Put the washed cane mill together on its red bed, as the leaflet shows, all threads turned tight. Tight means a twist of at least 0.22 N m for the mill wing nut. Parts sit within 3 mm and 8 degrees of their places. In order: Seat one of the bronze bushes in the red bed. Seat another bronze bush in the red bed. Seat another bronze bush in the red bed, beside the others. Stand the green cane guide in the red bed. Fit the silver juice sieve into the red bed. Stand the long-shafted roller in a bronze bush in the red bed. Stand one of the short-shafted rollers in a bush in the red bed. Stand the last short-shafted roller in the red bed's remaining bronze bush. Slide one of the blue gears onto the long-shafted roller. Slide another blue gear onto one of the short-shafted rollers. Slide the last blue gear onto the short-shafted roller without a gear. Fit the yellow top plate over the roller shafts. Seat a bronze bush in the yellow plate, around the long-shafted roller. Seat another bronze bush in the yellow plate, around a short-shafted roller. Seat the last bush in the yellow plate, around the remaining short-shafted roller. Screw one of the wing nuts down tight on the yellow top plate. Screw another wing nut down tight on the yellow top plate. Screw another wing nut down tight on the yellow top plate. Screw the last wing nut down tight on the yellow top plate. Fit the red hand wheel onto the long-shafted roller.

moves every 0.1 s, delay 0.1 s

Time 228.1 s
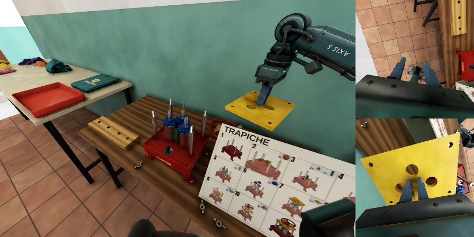C536 R570558352500600500426500433014e613528295 L398553284486597521584500555046e366529215 E487536

R477493503500484500500
R477493502500484500500
R478493502500484500500
R478492502500484500500
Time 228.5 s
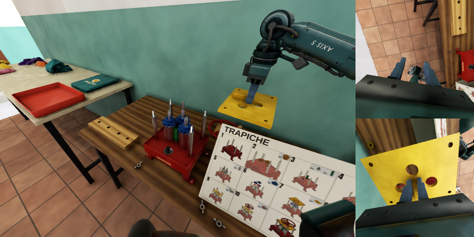C536 R560556353500600501445501416014e608526300 L398553284486597521584500555046e366529215 E487536

R477492503500484500500
R477493503501483499500
R477493502501483499500e486491509
R477493502500484500500
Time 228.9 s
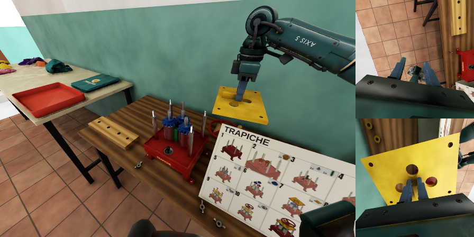C536 R550554354500600501468501405014e602524305 L398553284486597521584500555046e366529215 E487536

R477492502500484500500
R478493503500483500500
R478493502501483500500e484491508
R477493502501484500500e484487506
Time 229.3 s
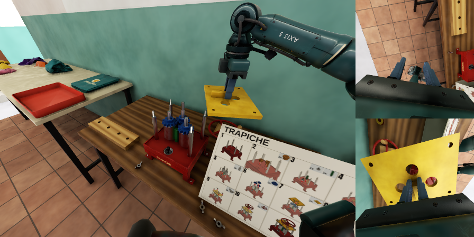C536 R540553355500600501493501400014e595522309 L398554284486597521584500555046e366529215 E487536

R477492502500484500500e483489506
R477492503500484499500e481493508
R477493503500484499500e481494507
R478493502500484500500
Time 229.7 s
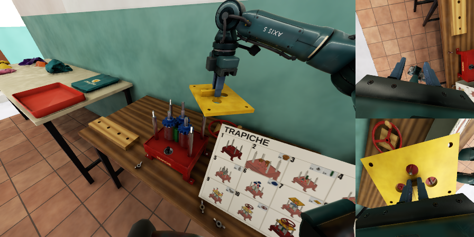C536 R530551357500600502518501402014e588518312 L398554284486597521584500555046e366529215 E487536

R478493502501483500500
R477493502501483500500
R477493503500484500500
R477493503500484500500
